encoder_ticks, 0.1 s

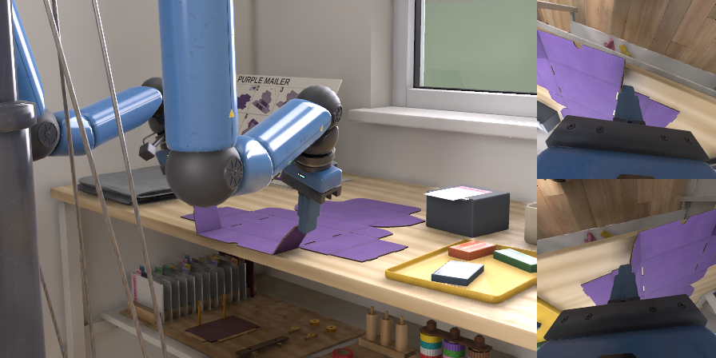R joints 1 -7 112 13 -89 18, 451 -168 829, 28 23 -93, 25 92 30, 0. L joints -4 10 92 19 -94 -6, 525 113 829, 12 -33 -93, 24 92 -30, 0. Torso joints 689. Base. Camera -773 -809 1166, 85 50 -18, 50 -86 -1
2056,1972,3325,2200,1032,2251,0,2004,2167,3099,2264,979,1978,0,689,0,0,2048

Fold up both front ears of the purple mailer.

2029,1976,3312,2251,1069,2285,0,1984,2162,3097,2324,988,2009,0,689,0,0,2048
